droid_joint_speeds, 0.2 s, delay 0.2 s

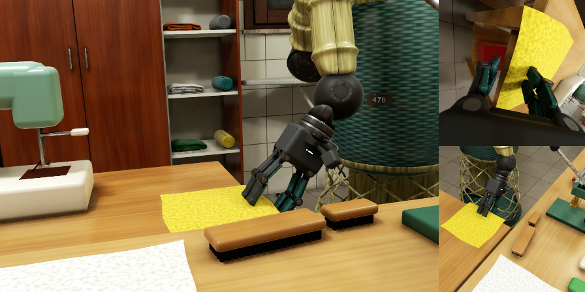R joints 142 -11 21 125 -90 -38 62, 648 -107 757, 42 -43 -80, 57 -57 60, 55. Torso joints 466. Camera 1263 186 1014, -83 -52 -21, -53 85 -4

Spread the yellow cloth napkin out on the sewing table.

[-0.27, -0.13, 0.05, -0.13, -0.30, -0.81, 0.34, 0.52, -0.001]
